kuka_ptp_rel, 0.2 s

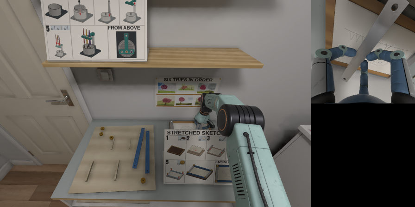R joints 7 61 56 1 57 -89, 654 -85 71, 1 0 -100, 14 99 0, 21, tips 0 -25 133, 11 10 130, -12 10 130. Torso joints 307. Base. Camera 56 211 771, 78 1 -63, 1 -100 0

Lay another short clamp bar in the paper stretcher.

PTP_REL {A1 3.71, A2 2.41, A3 -4.83, A4 0.82, A5 2.57, A6 -8.66}
GRIP(5.6)
